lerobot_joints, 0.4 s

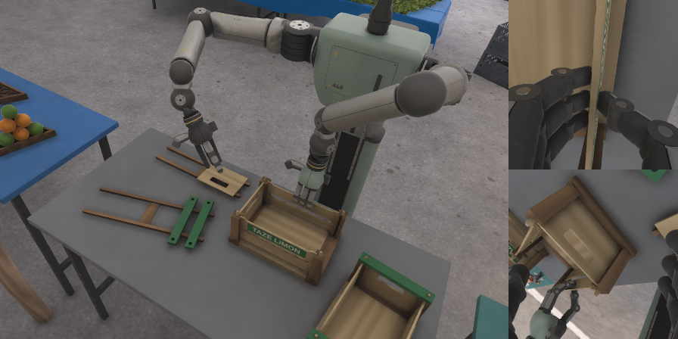R joints 87 85 -96 113 -56 24 -107, 452 -317 1000, 14 60 -79, -60 -59 -55, 119, tips 0 -68 145, 23 69 147, 0 69 147, -23 68 147. L joints 113 -4 -126 121 -50 -4 -152, 368 -19 921, 12 -1 -99, -99 2 -13, 0, tips 0 10 144, 23 -7 146, 0 -7 146, -23 -7 147. Torso joints 787. Base. Camera 1181 179 1827, -65 -32 -69, -49 87 6
{"right_j1.pos": 86.9, "right_j2.pos": 85.2, "right_j3.pos": -95.6, "right_j4.pos": 113.5, "right_j5.pos": -55.9, "right_j6.pos": 24.2, "right_j7.pos": -107.4, "right_grip.pos": 94, "right_thumb_x.pos": 0.0, "right_thumb_y.pos": -68.0, "right_thumb_z.pos": 145.4, "right_index_x.pos": 23.0, "right_index_y.pos": 68.8, "right_index_z.pos": 146.5, "right_middle_x.pos": 0.0, "right_middle_y.pos": 68.7, "right_middle_z.pos": 146.6, "right_ring_x.pos": -23.0, "right_ring_y.pos": 68.4, "right_ring_z.pos": 146.9, "left_j1.pos": 112.8, "left_j2.pos": -4.1, "left_j3.pos": -125.5, "left_j4.pos": 120.9, "left_j5.pos": -50.0, "left_j6.pos": -4.3, "left_j7.pos": -152.3, "left_grip.pos": 0, "left_thumb_x.pos": 0.0, "left_thumb_y.pos": 10.4, "left_thumb_z.pos": 144.4, "left_index_x.pos": 23.0, "left_index_y.pos": -7.4, "left_index_z.pos": 146.1, "left_middle_x.pos": 0.0, "left_middle_y.pos": -7.1, "left_middle_z.pos": 146.1, "left_ring_x.pos": -23.0, "left_ring_y.pos": -6.7, "left_ring_z.pos": 147.4, "t1.pos": 787.4, "forward.pos": 0.0, "left.pos": 0.0, "turn_left.pos": 0.0}

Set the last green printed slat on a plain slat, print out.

{"right_j1.pos": 86.5, "right_j2.pos": 85.5, "right_j3.pos": -94.8, "right_j4.pos": 121.3, "right_j5.pos": -68.0, "right_j6.pos": 8.9, "right_j7.pos": -80.4, "right_grip.pos": 100, "right_thumb_x.pos": 0.0, "right_thumb_y.pos": -76.0, "right_thumb_z.pos": 144.7, "right_index_x.pos": 23.0, "right_index_y.pos": 74.0, "right_index_z.pos": 146.6, "right_middle_x.pos": 0.0, "right_middle_y.pos": 73.8, "right_middle_z.pos": 146.6, "right_ring_x.pos": -23.0, "right_ring_y.pos": 74.4, "right_ring_z.pos": 146.9, "left_j1.pos": 111.7, "left_j2.pos": -4.6, "left_j3.pos": -126.4, "left_j4.pos": 120.0, "left_j5.pos": -49.6, "left_j6.pos": -5.1, "left_j7.pos": -152.8, "left_grip.pos": 0, "left_thumb_x.pos": 0.0, "left_thumb_y.pos": -16.2, "left_thumb_z.pos": 128.8, "left_index_x.pos": 23.0, "left_index_y.pos": 6.2, "left_index_z.pos": 140.1, "left_middle_x.pos": 0.0, "left_middle_y.pos": 6.9, "left_middle_z.pos": 139.3, "left_ring_x.pos": -23.0, "left_ring_y.pos": 9.5, "left_ring_z.pos": 139.8, "t1.pos": 787.0, "forward.pos": 0.1, "left.pos": -0.1, "turn_left.pos": 0.0}
